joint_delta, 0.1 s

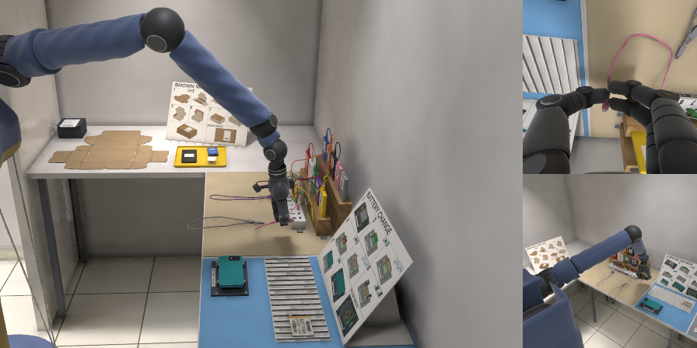R joints 41 115 -103 80 -28 21 58, 76 -1112 101, 4 -13 -99, 98 20 2, 0, tips 0 -12 159, 15 6 159, -15 10 160. Torso joints 852. Base. Camera -1539 -1181 1012, 91 8 -42, 10 -99 3

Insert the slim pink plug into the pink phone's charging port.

R453514528530545468340501t500506496i500497498m500493497 B500500500
